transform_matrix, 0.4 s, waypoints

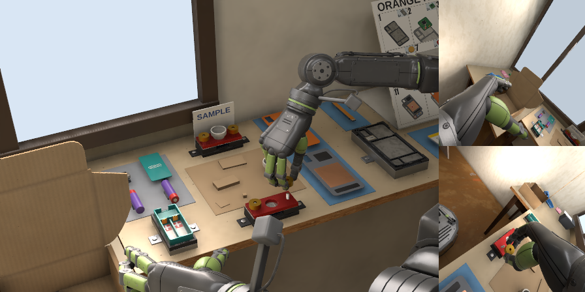R 494 -39 64, -1 0 -100, -5 100 0, 17, tips 16 31 124, 24 63 125, 6 63 125, -10 43 56, -22 42 51. L 275 405 289, 76 -53 -38, -60 -79 -9, 96, tips 15 12 123, 21 -106 124, 4 -106 125, -13 -107 122, -28 -104 102. Base. Camera -271 795 900, 63 -54 -56, -67 -74 -4
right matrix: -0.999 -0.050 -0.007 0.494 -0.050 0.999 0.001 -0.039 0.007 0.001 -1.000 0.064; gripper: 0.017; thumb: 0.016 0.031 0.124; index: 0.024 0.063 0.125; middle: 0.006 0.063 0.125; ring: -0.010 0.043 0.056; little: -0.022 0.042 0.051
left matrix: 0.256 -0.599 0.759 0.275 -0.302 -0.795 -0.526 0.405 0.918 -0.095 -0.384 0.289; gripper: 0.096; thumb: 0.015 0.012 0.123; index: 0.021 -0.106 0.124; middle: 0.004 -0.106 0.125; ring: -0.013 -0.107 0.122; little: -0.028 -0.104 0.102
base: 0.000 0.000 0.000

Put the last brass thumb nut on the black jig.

right matrix: -0.985 -0.173 -0.006 0.484 -0.173 0.985 -0.003 -0.030 0.006 -0.002 -1.000 0.060; gripper: 0.002; thumb: 0.016 0.046 0.119; index: 0.023 0.056 0.122; middle: 0.006 0.056 0.122; little: -0.021 0.041 0.051
left matrix: 0.255 -0.599 0.759 0.275 -0.303 -0.795 -0.526 0.405 0.918 -0.096 -0.384 0.290
